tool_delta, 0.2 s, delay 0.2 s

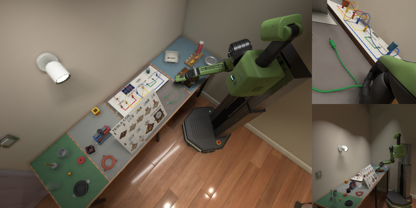R 208 1224 781, -4 100 -1, -98 -4 20, 0, tips 16 42 105, 19 50 107, 7 45 63, -10 43 56. Base. Camera 1238, 1 90 44, 100 -1 0

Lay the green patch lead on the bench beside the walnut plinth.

R500500500500500500518t501481503i497519500m500499510r500497510 B500500500
